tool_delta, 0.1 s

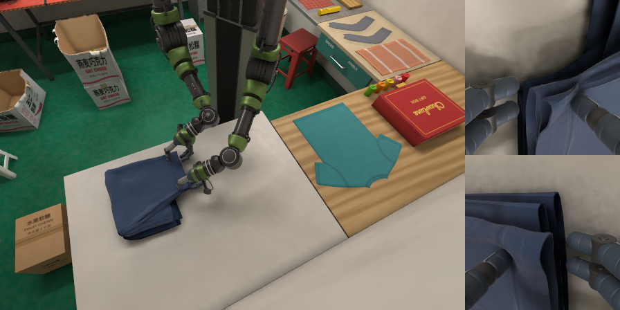R -200 831 457, -39 86 -33, 79 50 36, 45, tips 0 -34 146, 12 29 146, -12 27 146. L -141 830 330, -52 85 -8, -78 -51 -35, 43, tips 0 33 146, 12 -28 146, -12 -27 146. Base. Camera 865, 4 87 50, 100 -5 0

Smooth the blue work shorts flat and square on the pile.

R500504498504500499491t500509498i500495499m500494499 L501496498497500500489t500490497i500507499m500507499 B500500500
